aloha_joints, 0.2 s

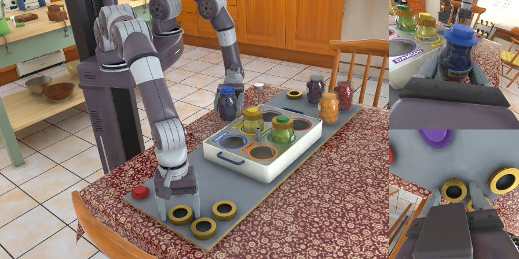R joints 46 68 14 53 0 46 -158, 429 -567 31, -1 1 -100, 92 38 0, 72. L joints -9 39 84 47 -73 -77 -171, 392 -73 77, 17 -97 -17, -98 -18 0, 70. Torso joints 708. Base. Camera 796 -1200 660, -38 79 -48, 92 38 -10
[-0.152, 0.688, 1.460, 0.823, -1.273, -1.346, -2.982, 0.74, 0.798, 1.184, 0.237, 0.917, 0.002, 0.810, -2.764, 0.76, 0.708, 0.000, 0.000, 0.000]

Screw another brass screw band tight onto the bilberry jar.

[-0.151, 0.687, 1.461, 0.824, -1.274, -1.348, -2.983, 0.61, 0.798, 1.191, 0.239, 0.914, 0.002, 0.802, -2.763, 0.76, 0.708, 0.000, 0.000, 0.000]
